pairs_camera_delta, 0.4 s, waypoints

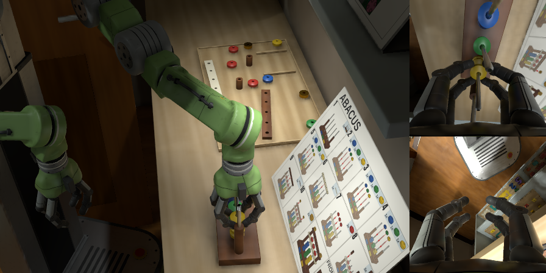R -303 168 1214, 4 75 66, 69 -50 52, 30, tips 18 -23 146, 18 23 147, -18 23 147, -18 -23 147. L 69 169 1156, 3 75 66, 98 -14 11, 13, tips 19 15 146, 18 -14 146, -18 -12 145, -18 14 145. Base. Camera 982, -4 -75 -66

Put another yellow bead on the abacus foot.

R: position x=+0 y=+0 z=+0 grip=+1 thumb thumb_x=+0 thumb_y=-1 thumb_z=+0 index index_x=+0 index_y=+1 index_z=+0 middle middle_x=+0 middle_y=+1 middle_z=+0 ring ring_x=+0 ring_y=-1 ring_z=+0 | L: position x=+0 y=-90 z=-50 rotation rx=+0.3 ry=-2.2 rz=-2.1 grip=+4 thumb thumb_x=+0 thumb_y=+2 thumb_z=-1 index index_x=+0 index_y=-2 index_z=+0 middle middle_x=+0 middle_y=-1 middle_z=+0 ring ring_x=+0 ring_y=+2 ring_z=-1 | base forward=+0 left=+0 turn_left=+0.0
